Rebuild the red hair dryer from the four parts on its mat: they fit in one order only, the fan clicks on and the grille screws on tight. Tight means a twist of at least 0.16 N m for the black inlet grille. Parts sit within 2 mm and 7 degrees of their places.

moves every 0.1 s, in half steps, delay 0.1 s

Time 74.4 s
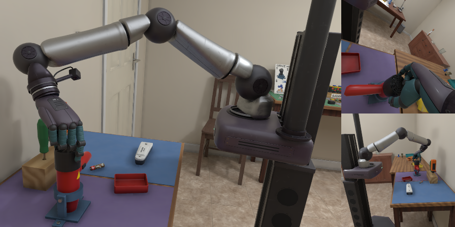C516 R444575399499600500584500445040t515508624i515584625m506543574r490540566l478539559e492497454

Rt500504500i500499500
Rt500501500i500498500
Rt500506500i501492500m500500499r500500499l501500499
Rt501512499i502486499m500500497r500500497l501500497
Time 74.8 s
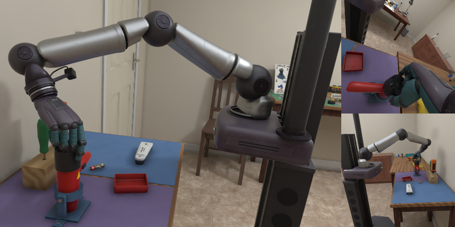C516 R444575399500600501587500450038t515510624i515583625m506543574r490540566l478539559e491499452

Rt501516498i502483498
Rm500500497r500500497l501500497
R502498503500514500500t501516498i501483498m500500497r500500497l501500498
R502498503500554500500m500500497l500500498
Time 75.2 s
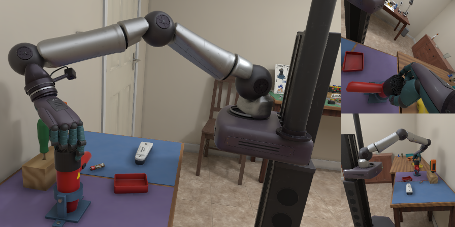C516 R444575399500600501586500450036t515512624i515581625m506543571r490540562l479539556e491499452

R502498503500598500500m500500497r500500497l500500498
R502498503498630501500
R501498502498644501500m500500497r500501497l500501498e567388557
R502498503498650501500
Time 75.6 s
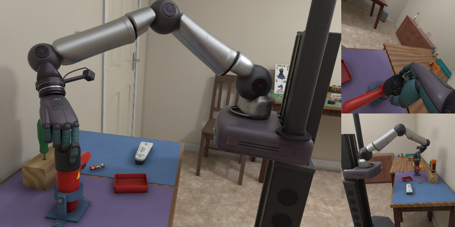C516 R444575399500600501552501414035t515512624i515581625m506543567r490540559l479540554e495490460

R502498503500650500500m500500497l500501498
R501498504500650500500
R501498504501646502500t501517498m500501498r500501499l500501499
R502498506501634502500
